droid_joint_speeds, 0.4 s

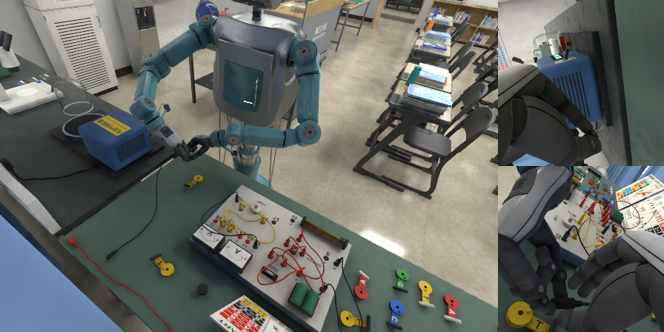R joints 71 19 -79 62 110 -58 -50, 511 -12 151, -17 16 -97, 17 98 13, 25, tips 15 27 124, 23 67 126, 7 67 125. L joints 40 30 -63 100 53 -30 -76, 491 -5 130, 77 -28 -57, 34 94 0, 1, tips 15 -35 124, 16 -58 126, 7 -44 67. Torso joints 378. Base. Camera 1007 557 793, -64 -35 -68, -54 84 8

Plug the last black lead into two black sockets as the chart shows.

[-0.02, -0.01, 0.00, -0.02, 0.00, 0.00, -0.02, 0.74, 0.000, 0.000, 0.000, 0.000, 0.000, 0.000, 0.000, 0.000, 0.000, 0.00, 0.00, 0.00, 0.00, 0.00, 0.00, 0.00, 0.99, 0.000, 0.000, 0.000, 0.000, 0.000, 0.000, 0.000, 0.000, 0.000, 0.000, 0.000, 0.000, 0.000]
